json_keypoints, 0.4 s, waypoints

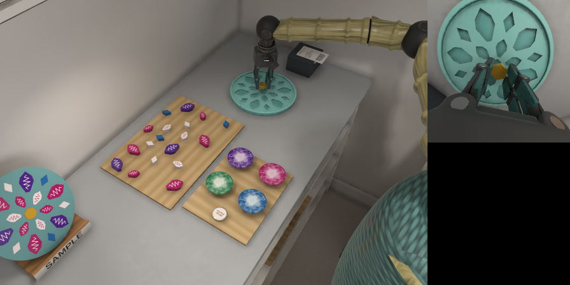R 795 -485 862, -1 1 -100, 70 71 0, 29. Base. Camera 142 542 1823, 45 -51 -74, -75 -66 0
{"arm": {"points": [796.3, -485.3, 981.6, 778.1, -502.0, 861.6, 812.6, -467.1, 861.6]}, "base": [0.0, 0.0, 0.000]}

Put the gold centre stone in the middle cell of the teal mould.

{"arm": {"points": [796.3, -486.4, 972.8, 788.5, -493.1, 852.8, 802.8, -478.7, 852.8]}}
